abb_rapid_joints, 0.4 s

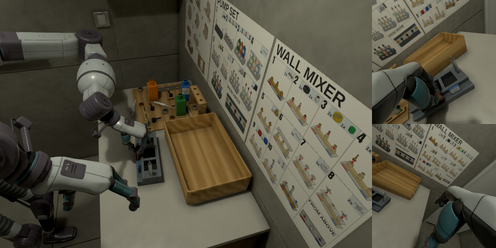R joints 62 61 -17 125 61 -99 38, 613 -354 1210, 1 0 -100, 100 0 1, 119, tips 21 -14 152, 30 130 154, 6 130 154. L joints 93 34 -90 117 39 -86 88, 653 8 966, -1 1 -100, -100 -7 1, 0, tips 21 -47 152, 34 -67 154, 8 -68 153. Torso joints 514. Camera 765 -637 1711, 10 72 -69, 99 -11 2
T_ROB_R: MoveAbsJ [61.6,60.6,-16.7,124.7,60.6,-98.9,38.3], vmax, fine, tool0;
T_ROB_R: g_MoveTo 119.0;
T_ROB_R: Set_thumb [21.3,-13.7,151.9];
T_ROB_R: Set_index [29.9,129.7,153.6];
T_ROB_R: Set_middle [5.8,130.3,154.5];
T_ROB_L: MoveAbsJ [93.2,34.4,-90.2,116.5,38.6,-86.4,88.3], vmax, fine, tool0;
T_ROB_L: g_MoveTo 0.0;
T_ROB_L: Set_thumb [21.3,-47.5,152.3];
T_ROB_L: Set_index [33.6,-66.6,154.4];
T_ROB_L: Set_middle [8.4,-67.8,153.5];
Set_torso [513.5];

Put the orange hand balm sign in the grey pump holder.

T_ROB_R: Set_thumb [21.2,-13.5,151.9];
T_ROB_R: Set_index [30.0,129.5,153.6];
T_ROB_R: Set_middle [5.7,130.2,154.5];
T_ROB_L: MoveAbsJ [92.6,34.3,-90.4,116.9,36.7,-87.2,90.2], vmax, fine, tool0;
T_ROB_L: Set_thumb [23.6,-68.5,143.9];
T_ROB_L: Set_index [30.9,-54.6,149.6];
T_ROB_L: Set_middle [7.8,-59.0,148.9];
